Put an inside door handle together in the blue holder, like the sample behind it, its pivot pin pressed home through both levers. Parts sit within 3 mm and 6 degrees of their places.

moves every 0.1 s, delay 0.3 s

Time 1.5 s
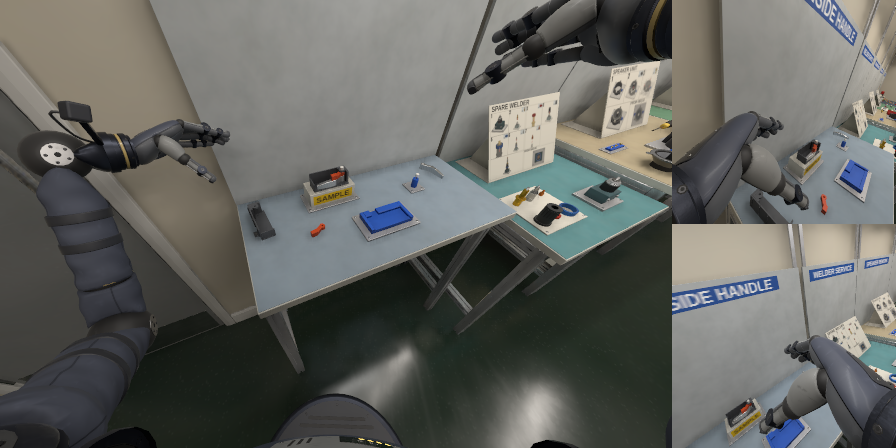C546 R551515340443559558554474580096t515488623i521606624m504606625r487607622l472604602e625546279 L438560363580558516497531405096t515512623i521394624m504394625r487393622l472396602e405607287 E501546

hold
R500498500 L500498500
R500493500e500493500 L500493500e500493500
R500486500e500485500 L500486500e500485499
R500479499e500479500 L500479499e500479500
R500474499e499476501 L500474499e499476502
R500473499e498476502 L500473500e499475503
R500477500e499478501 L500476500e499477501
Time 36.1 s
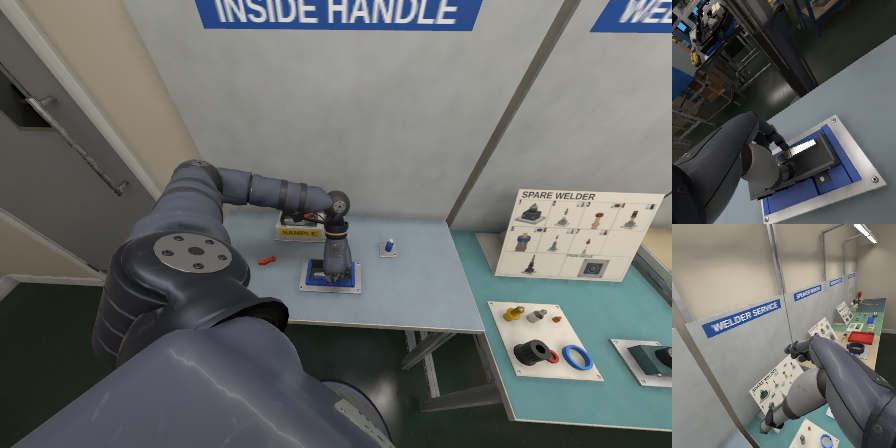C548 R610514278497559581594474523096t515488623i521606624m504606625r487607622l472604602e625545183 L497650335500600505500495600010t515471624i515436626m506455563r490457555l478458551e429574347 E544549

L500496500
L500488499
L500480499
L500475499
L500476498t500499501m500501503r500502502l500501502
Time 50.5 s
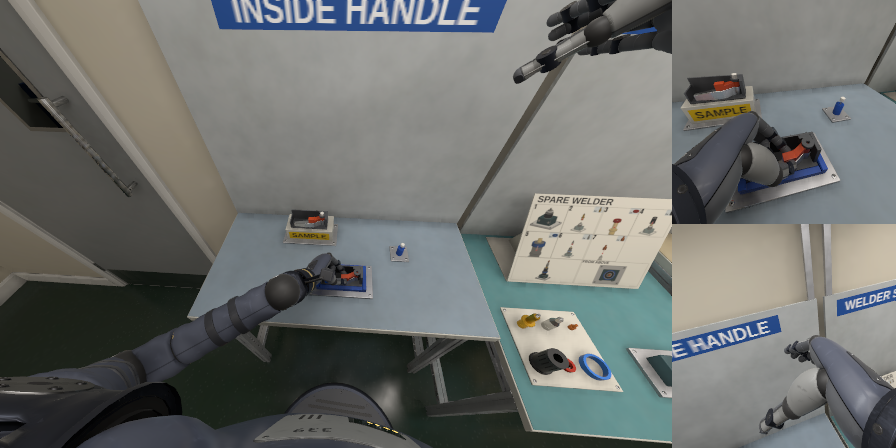C548 R562514334450559563562474574096t515488623i521606624m504606625r487607622l472604602e630545266 L506646332562579503499505400003t516467624i516443625m507456566r490458559l478459553e405620267 E507549

Lt500497499i500502499
Lt500499500i500501500
Lt500502500i500499500
Lt500503500i500497500
Lt500504500i500496500
Lt500502500
Lt499500500i499497500m500501503r500501503l500501502
L500499500i499498500m500502504r500502503l501502503
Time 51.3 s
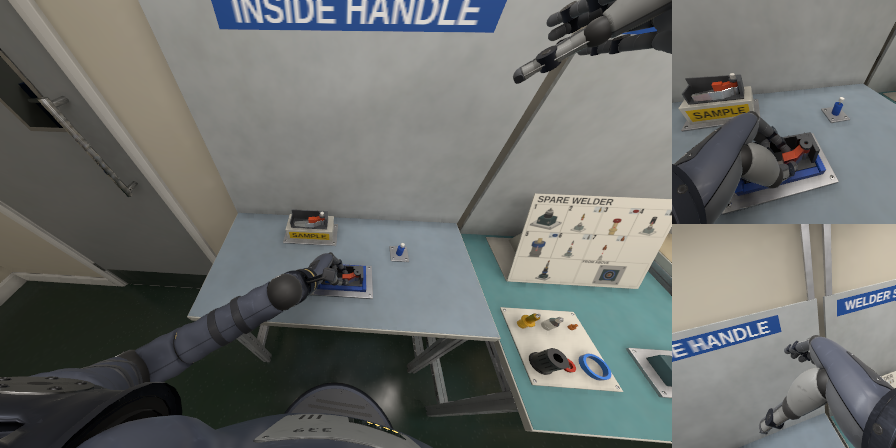C548 R562514334450559563562474574096t515488623i521606624m504606625r487607622l472604602e630545267 L507646332562579503499505400007t516470625i516441625m507456566r490458559l478459553e406621268 E507549

Li499498500m500502504r500502503l500501502
L500497500m500500502r500501503l500500502
L500494500m500500502r500499503l500500502
L500490499m500500502r500500502
L499487499m500500502r500500502l500500502
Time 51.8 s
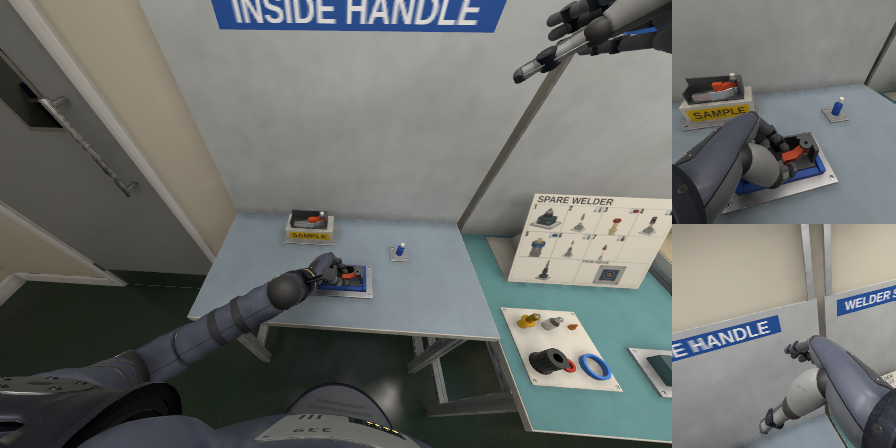C548 R562514334450559563562474574096t515488623i521606624m504606625r487607622l472604602e630545267 L507646332562579503499505400008t515471625i515437625m507458570r490460562l478460556e406621268 E507549

L499484498
L500486498m500499501
Ll501501501
Lm499499501
hold
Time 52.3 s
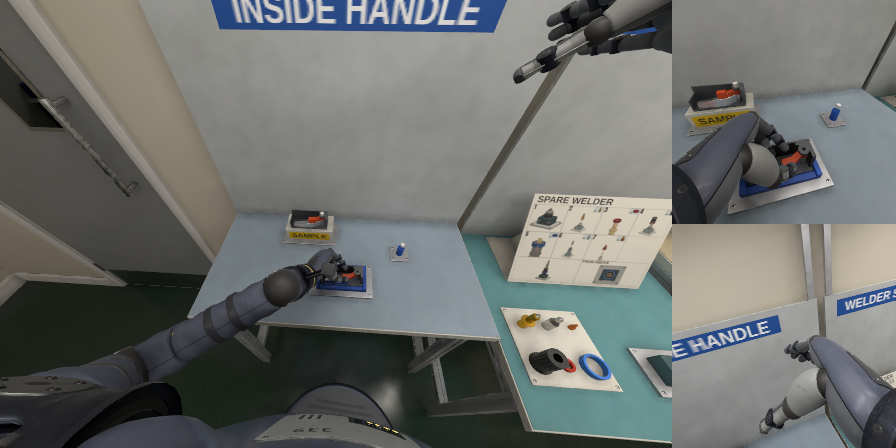C548 R562514334450559563562474574096t515488623i521606624m504606625r487607622l472604602e630545267 L507640331562578503499505400009t515471625i515436625m507458573r490460566l478460559e405620269 E507549

hold
L510494506500504505500t500508500i500492500
L522489514500507510500t500513500i500486500
L536488523500510515500i500488500e540493553
L546490528501512517500e551488559
L551491530503513518500e558482556
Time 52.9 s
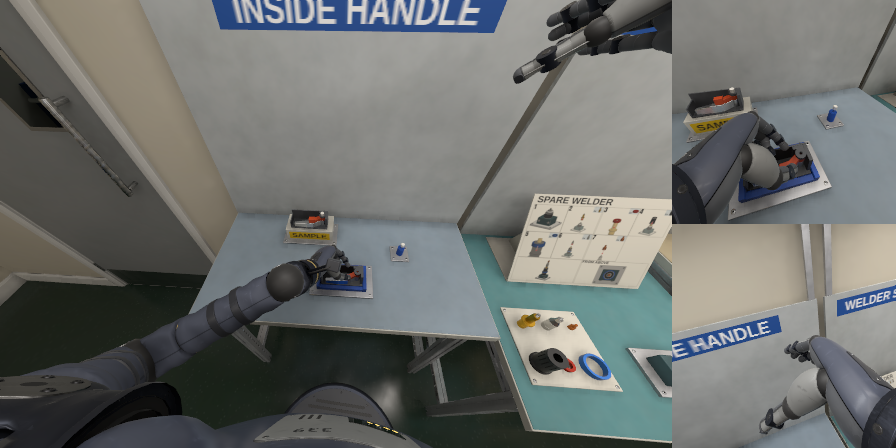C548 R562514334450559563562474574096t515488623i521606624m504606625r487607622l472604602e630545267 L510637333558581502495505400016t515475625i515432625m506457574r490460566l479461560e407620272 E507549

L551494528504513518500
L551497528505513517500
L550500528506513517500
L547504526508512516500
L542507523508511514500
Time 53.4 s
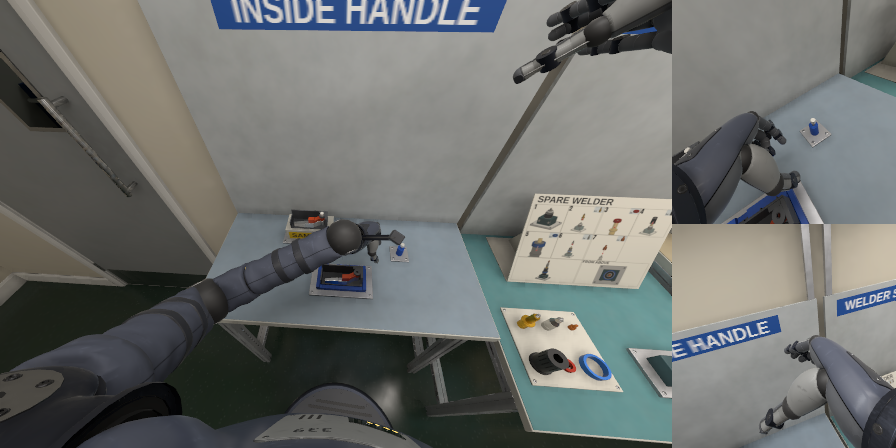C548 R562514334450559563562474574096t515488623i521606624m504606625r487607622l472604602e630545266 L533634347529595496472504404029t515484625i515423625m506457574r490460566l479461560e434613299 E507549

L530511516507508510500e533478511
L517512510506506506500e517482509
L506508505e506491505
L501503501
hold
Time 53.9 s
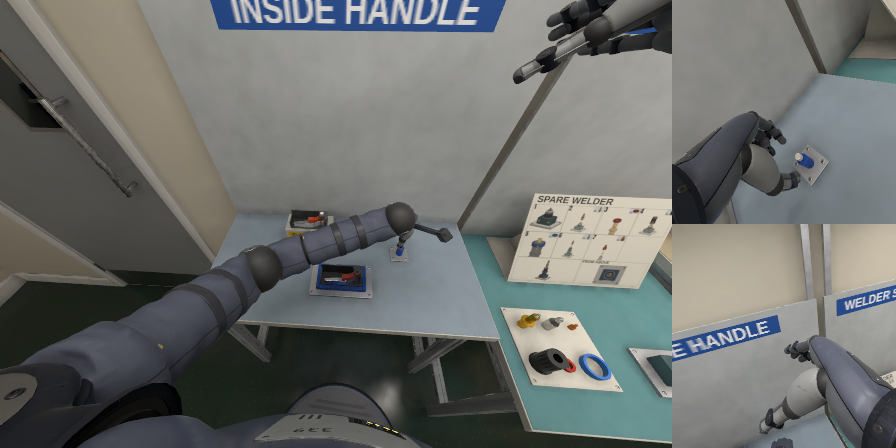C548 R562514334450559563562474574096t515488623i521606624m504606625r487607622l472604602e629545266 L553637358504600504452506412029t515484625i515423625m506457574r490460566l479461560e461599310 E507549

hold
L500505500t500495500i500504500
L500510500t500489500i500512500e499498502
L499513500t500495499i500504499e498494505
L499513501t500498500i500502500e498493505
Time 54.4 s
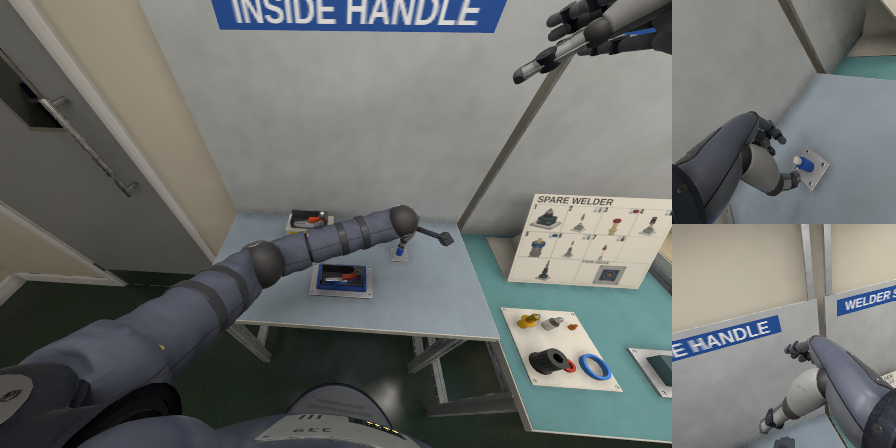C548 R562514334450559563562474574096t515488623i521606624m504606625r487607622l472604602e630545266 L555639359504600506451507413029t515484625i515423625m506457574r490460566l479461560e463597312 E507549

L499512500i500501500e499496503
L500508500t500495499i500506499r500500499l500500499e500496503
L500504500t500497500i500503500r499500500l500499500
Lt500498500i500501500
Lt500495499i500505499m500500499r500500499l500500499
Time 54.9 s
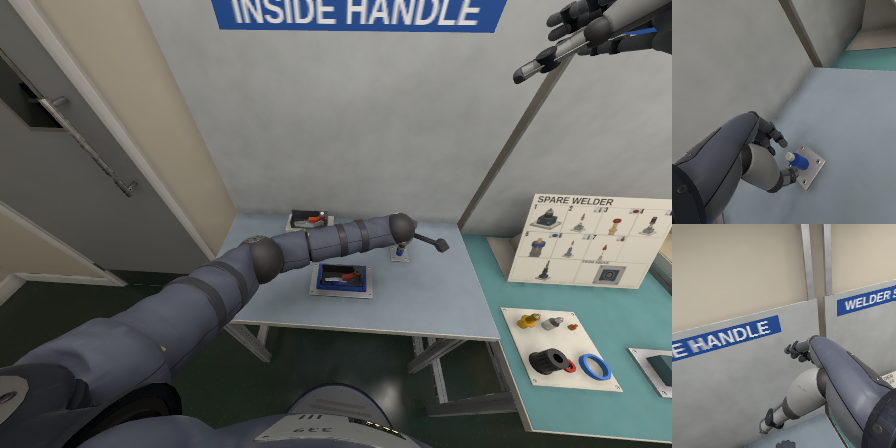C548 R562514334450559563562474574096t515488623i521606624m504606625r487607622l472604602e630545266 L555645359504600506451507413018t515477624i515430625m506457574r490460566l479461560e463595313 E507549

Lt499500500i499500500m500500501r501500500l500501500
Lt500496499i500504499m500500499r500500499l500500499
Lt500498501i500502501m500499501r500500501l500500501
hold
Lt500498501i500502501
Lt500496500i500505500
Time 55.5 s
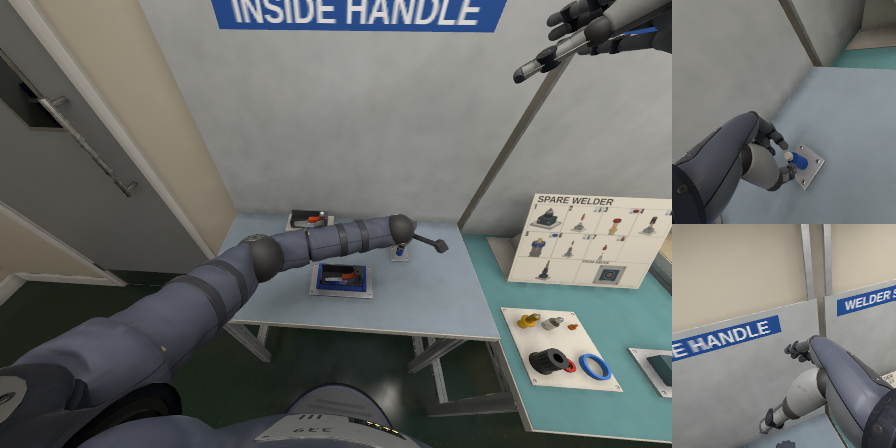C548 R562514334450559563562474574096t515488623i521606624m504606625r487607622l472604602e630545267 L555646359504600506451507413011t515472624i515434625m506457574r490460565l478461559e462594314 E507549

Lt500495500i500506500
Lt500495500i501506500
Lt500495500i501506500
Lt500497499i501505499
Lt500492497i501509496m500500498r500499498l501500498
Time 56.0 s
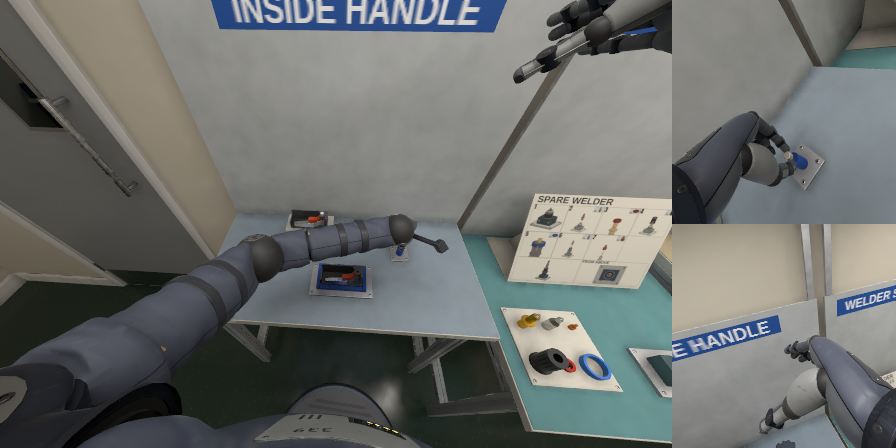C548 R562514334450559563562474574096t515488623i521606624m504606625r487607622l472604602e630545267 L555646359504600506451507413003t515466625i516440626m506456574r490460566l478461560e462594314 E507549

Lt501486495i502514494m500500497r500500497
Lt502485495m500500497r500500497l501500497
Lt502485495i502514495m500500497r500500497
L500499500t502485495m500500497r500500497l501500497
L500498500m500500497r500500497e500493504
